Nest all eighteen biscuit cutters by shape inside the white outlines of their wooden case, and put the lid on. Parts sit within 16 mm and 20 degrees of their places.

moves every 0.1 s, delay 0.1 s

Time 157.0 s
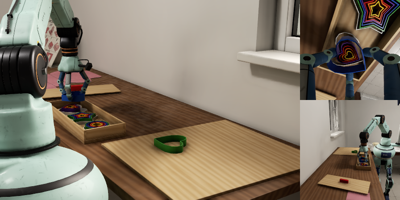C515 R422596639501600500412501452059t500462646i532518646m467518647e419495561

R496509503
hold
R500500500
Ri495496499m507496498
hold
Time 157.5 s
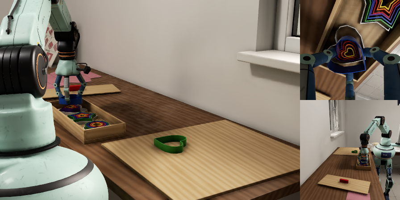C515 R420599641501600500415501447059t500462646i532518646m467518647e418499563

R501503500501499500500
R501507500
R500508500
R500508500
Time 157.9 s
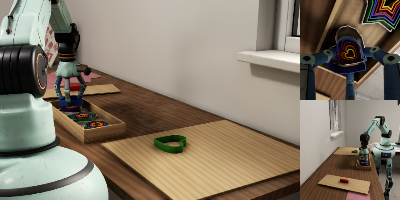C515 R420601641501600501416501446059t500462646i533518646m467518646e418499563

R500508500
R500507500
R500506500
R500506500
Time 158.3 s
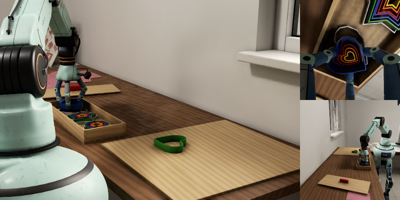C515 R420605641501600501416501446059t500462646i533518646m467518646e418501564

R500505499
R500504499t500505499i496497499m504496499
R500503500t500502500i499499500m502499500
Rt500499500i501501500m499501500
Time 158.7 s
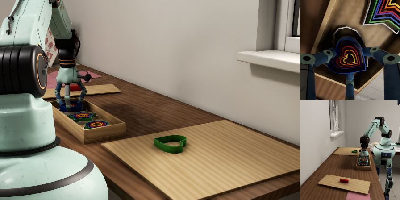C515 R420607641501600501416501446059t500462646i533518646m467518646e418502565

Rt500497500i503502500m497502500
Rt500496500i503502500
Rm498501500
Rm498501500
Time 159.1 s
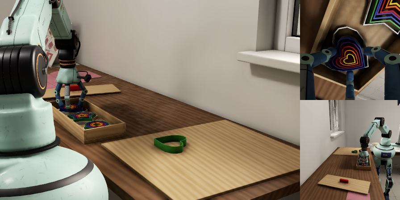C515 R420607641501600501416501446066t500459647i536520647m465520647e418502565

Ri501501500
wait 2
R500489500500501499500
R502477498500502500500
R509473490500504500500
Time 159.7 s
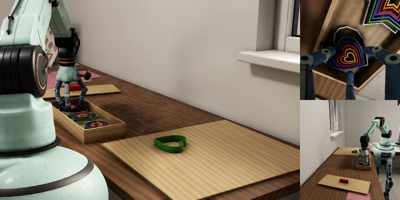C515 R420604641501600501415502447069t500458647i537521646m463521647e418501564

R520475481500506500500t500494500i505503500m495503500
R531482471500509500500t500491500i508505500m492504500
R541489462499511500500
R545495458499511500500m496502500
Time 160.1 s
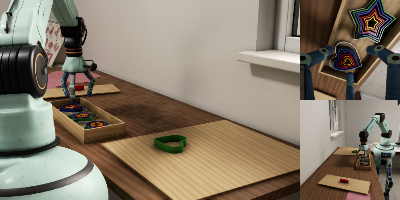C515 R431595631501600502410502457081t500451647i542524647m458524647e421490557

R544498458500511500500i501501500
R544500457500511500500
R544500457499511500500
R545500457499511500500
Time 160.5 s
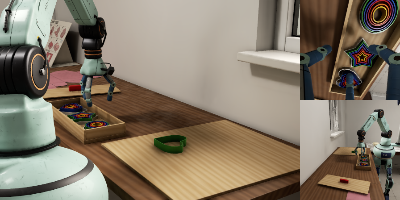C515 R450594612501600502404501473086t500449647i544526647m456525647e430479547

R544500458499510500500
R544499458499511500500
R544499458499511500500
R545500458499511500500
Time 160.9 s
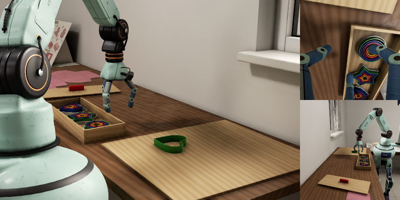C515 R470594594500600502401500489086t500449647i544526647m456525647e438473539

R544500458499511500500
R543500459499511500500
R544500458499511500500
R545501457499511499500
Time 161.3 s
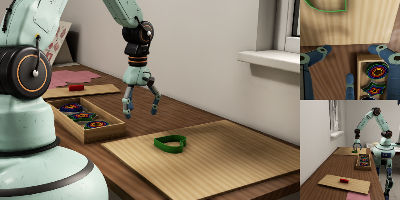C515 R490594575499600501400499506086t500449647i544526647m456525647e447470532

R543502459499511499500
R540507462499510500500
R534513468499508500500
R522517479499506499500
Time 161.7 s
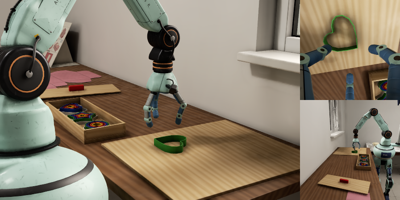C515 R508596558499600501402499521086t500449647i544526647m456525647e458470525

R510517491499504499500
R503511498
R500504500500501499500
hold
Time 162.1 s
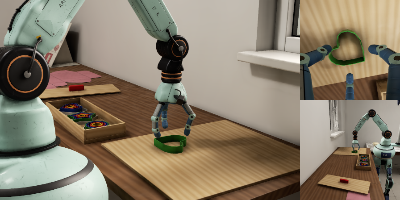C515 R513602554499600500404499526086t500449647i544526647m456525647e464474525

hold
R500508501
R500516501
R500517500500499500500
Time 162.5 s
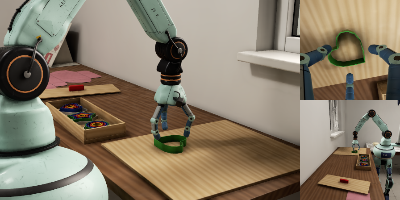C515 R512604554500600500404500527086t500449647i544526647m456525647e465474526

R500514500
R500511500500500500500
R500508500t500505500i496497500m504498500
R500505500
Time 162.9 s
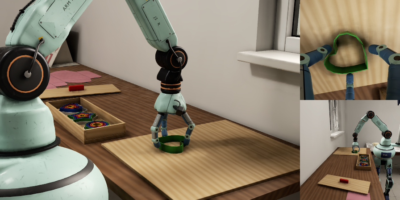C515 R512610554500600500403500526086t500449647i544526647m456525647e468478528

Rt500505500i496497500m504498500
Rt500505500i496498500m504498500
Rt500505500i495498500m505498500
Rt500505500i496498500m504498500
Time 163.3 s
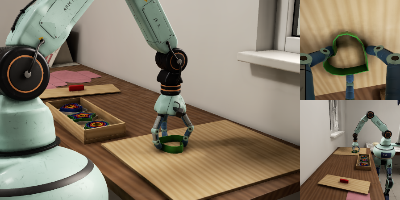C515 R512611554500600500403500526074t500456647i539522647m461523647e468479529

Rt500501500i499500500m501500500
R500498500t500503499i495497499m505497499
R500488500500499500500t500506499i492495499m508495499
R498477501500498500500
R492471508500496500500t500506499
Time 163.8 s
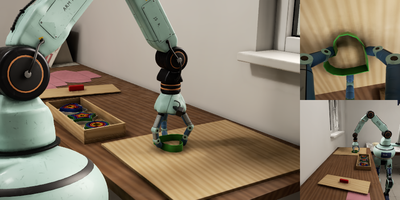C515 R512609554500600500403500526070t500458646i537522646m462522647e467477528

R484470517500494500500
R473477527500492500500
R464485535500490500500
R458492540499489501500
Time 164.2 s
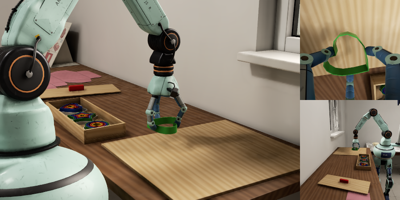C515 R505597561500600500401500517070t500458647i537521647m462522647e458471527

R457497542500489501500
R456500543500490501500
R455501543500489501500
R455501544501489500500
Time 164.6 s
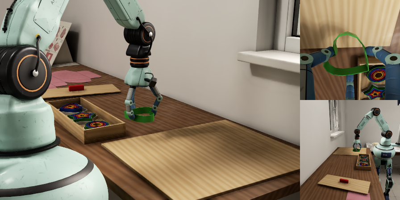C515 R486595579500600499400500501070t500458646i537521647m462522647e447471533

R456500542501490500500
R455500543500489501500
R456501543500489501500
R456501544500489501500
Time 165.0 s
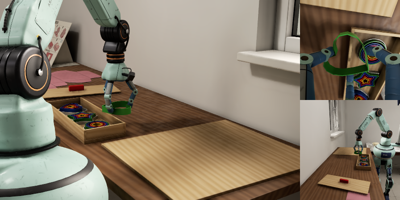C515 R466595597501600499401500484070t500458646i537521647m462522647e438474541

R455501543501489501500
R455501543501489501500
R455500543501489501500
R457500543500490500500
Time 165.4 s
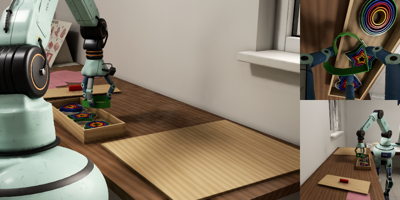C515 R446595616500600499405500468070t500458646i537521647m462522647e429481550

R456501543500490500500
R460503539501490501500
R465506534501491501500
R477511522501494501500
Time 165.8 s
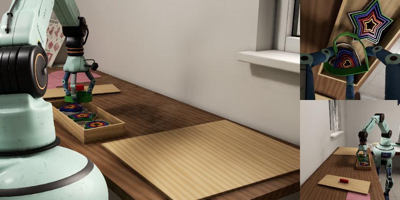C515 R427595634501600498411500454070t500458646i537521647m462522647e421493559

R489514511501496501500
R497509504
hold
hold
